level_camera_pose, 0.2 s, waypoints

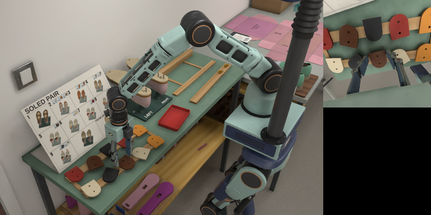R -153 965 902, -1 100 -1, 59 1 81, 65. Base. Camera 1006, 0 62 78, 100 0 0
R462741475499600499559501581065 B500500500

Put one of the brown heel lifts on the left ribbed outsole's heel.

R462743476500600499559501581065
